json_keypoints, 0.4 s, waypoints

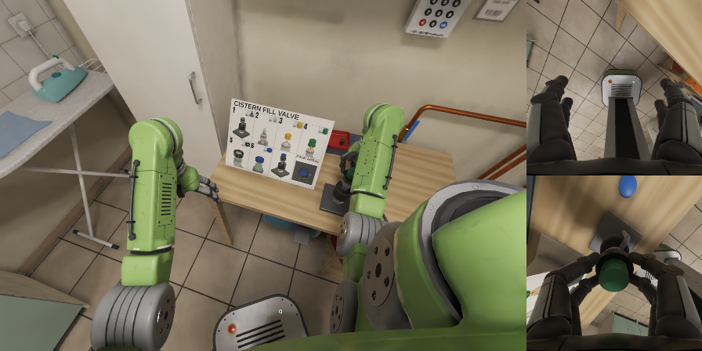R 434 -448 192, 0 -1 -100, -100 2 0, 38, tips 19 -26 146, 18 27 146, -18 28 146, -18 -27 146. L 450 90 266, 0 0 -100, 0 -100 0, 126, tips 18 74 147, 18 -74 147, -18 -74 147, -18 74 147. Base. Camera 100 -22 836, 54 -16 -82, -29 -96 0
{"right": {"points": [434.4, -446.9, 312.3, 463.2, -448.4, 192.3, 405.7, -447.2, 192.2], "thumb": [19.3, -26.2, 145.9], "index": [18.4, 27.4, 145.9], "middle": [-18.4, 27.7, 146.3], "ring": [-18.4, -26.9, 145.9]}, "left": {"points": [450.1, 89.5, 386.4, 449.9, 16.6, 266.4, 449.9, 162.7, 266.5], "thumb": [18.4, 74.0, 146.6], "index": [18.4, -74.1, 146.5], "middle": [-18.4, -74.1, 146.5], "ring": [-18.4, 74.1, 146.5]}, "base": [0.0, 0.0, 0.000]}

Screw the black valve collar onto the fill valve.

{"right": {"points": [435.7, -447.9, 311.2, 447.1, -465.8, 191.1, 424.0, -429.6, 191.2], "thumb": [18.3, -12.2, 141.9], "index": [18.4, 5.5, 138.9], "middle": [-18.4, 4.7, 138.3], "ring": [-16.4, -5.2, 139.0]}, "left": {"points": [450.9, 89.0, 386.2, 450.6, 16.2, 266.1, 450.6, 162.3, 266.4]}, "base": [-0.2, 0.1, 0.000]}
